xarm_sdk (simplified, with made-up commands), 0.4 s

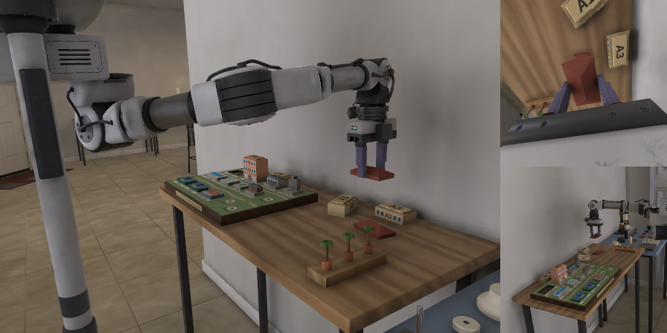R 771 -266 967, 0 0 -100, 100 -4 0, 49. Base. Camera 97 -851 1178, 49 84 -21, 86 -51 -5
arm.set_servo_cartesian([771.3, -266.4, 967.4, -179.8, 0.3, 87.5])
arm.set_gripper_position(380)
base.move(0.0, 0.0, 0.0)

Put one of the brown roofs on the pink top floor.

arm.set_servo_cartesian([770.5, -172.9, 972.8, -179.8, 0.2, 88.1])
arm.set_gripper_position(309)
base.move(-0.1, -0.1, 0.0)
